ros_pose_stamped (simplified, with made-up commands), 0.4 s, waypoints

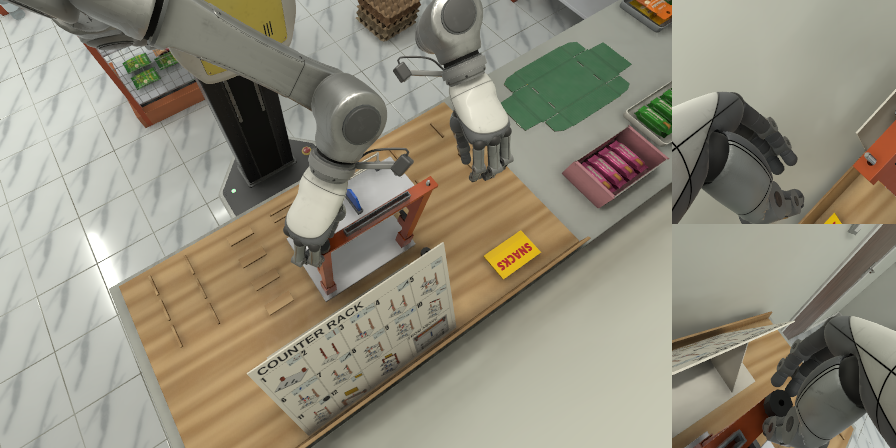R 646 -113 1135, 0 -1 -100, 43 -90 1, 30, tips 15 27 134, 26 74 136, 6 73 135, -11 46 61. L 673 183 1152, 30 8 -95, -94 23 -27, 24, tips 15 -30 134, 25 -70 135, 7 -70 136, -12 -71 132. Base. Camera 832 -191 1701, -33 19 -92, 54 84 -2
right_pose: {position: {x: 0.6462, y: -0.1126, z: 1.1351}, orientation: {x: 0.976, y: 0.219, z: 0.001, w: 0.003}}
right_gripper: {position: 0.0300}
right_thumb: {thumb_x: 0.0147, thumb_y: 0.0271, thumb_z: 0.1344}
right_index: {index_x: 0.0259, index_y: 0.0736, index_z: 0.1356}
right_middle: {middle_x: 0.0062, middle_y: 0.0730, middle_z: 0.1351}
right_ring: {ring_x: -0.0108, ring_y: 0.0464, ring_z: 0.0611}
left_pose: {position: {x: 0.6729, y: 0.1828, z: 1.1521}, orientation: {x: -0.619, y: 0.770, z: -0.061, w: 0.143}}
left_gripper: {position: 0.0240}
left_thumb: {thumb_x: 0.0152, thumb_y: -0.0302, thumb_z: 0.1339}
left_index: {index_x: 0.0250, index_y: -0.0703, index_z: 0.1355}
left_middle: {middle_x: 0.0068, middle_y: -0.0704, middle_z: 0.1355}
left_ring: {ring_x: -0.0116, ring_y: -0.0711, ring_z: 0.1317}
base: {forward: 0.0000, left: 0.0000, turn_left: 0.000}

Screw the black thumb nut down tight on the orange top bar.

right_pose: {position: {x: 0.6449, y: -0.1121, z: 1.1348}, orientation: {x: 0.793, y: 0.609, z: -0.001, w: 0.001}}
right_gripper: {position: 0.0326}
right_thumb: {thumb_x: 0.0142, thumb_y: 0.0261, thumb_z: 0.1344}
right_index: {index_x: 0.0259, index_y: 0.0754, index_z: 0.1356}
right_middle: {middle_x: 0.0062, middle_y: 0.0760, middle_z: 0.1353}
right_ring: {ring_x: -0.0107, ring_y: 0.0444, ring_z: 0.0696}
left_pose: {position: {x: 0.6732, y: 0.1828, z: 1.1519}, orientation: {x: -0.619, y: 0.770, z: -0.060, w: 0.144}}
left_thumb: {thumb_x: 0.0156, thumb_y: -0.0302, thumb_z: 0.1339}
left_index: {index_x: 0.0252, index_y: -0.0701, index_z: 0.1358}
left_middle: {middle_x: 0.0068, middle_y: -0.0706, middle_z: 0.1356}
base: {forward: 0.0002, left: 0.0006, turn_left: 0.000}
